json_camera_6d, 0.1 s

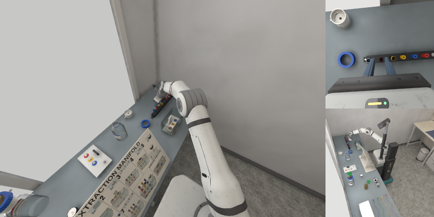R -52 -39 926, -32 50 81, 52 -62 59, 28. Base. Head 33 46. Camera 755, 0 -69 -72
{"arm": {"position": [-0.052, -0.039, 0.926], "rotation": [-0.792, -0.606, 0.065, 0.522, -0.619, 0.587], "gripper": 0.028}, "base": [0.000, 0.000, 0.000], "head": [0.567, 0.804]}

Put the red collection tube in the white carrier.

{"arm": {"position": [-0.052, -0.036, 0.934], "rotation": [-0.793, -0.607, 0.063, 0.522, -0.621, 0.584], "gripper": 0.028}, "base": [0.000, 0.000, -0.001], "head": [0.567, 0.804]}
